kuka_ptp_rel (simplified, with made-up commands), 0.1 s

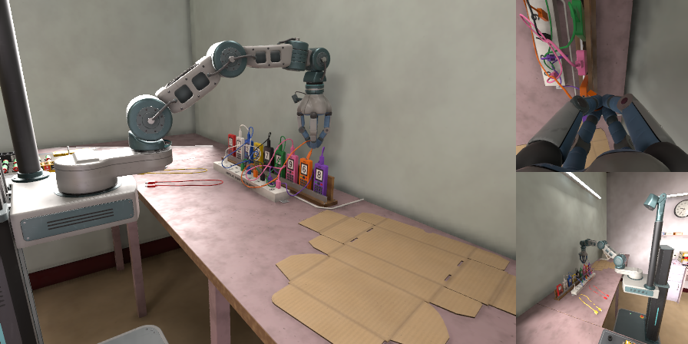R joints 2 10 48 49 -5 80 39, 738 -105 178, 6 0 -100, 70 -71 4, 0, tips 0 -9 161, 11 0 160, 0 10 161, -10 0 161. Torso joints 574. Base. Camera -42 -921 416, 54 79 -30, 83 -56 1

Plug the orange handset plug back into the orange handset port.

PTP_REL {A1 -0.68, A2 0.65, A3 -2.28, A4 3.86, A5 2.16, A6 -1.20, A7 -2.15}
GRIP(0.0)
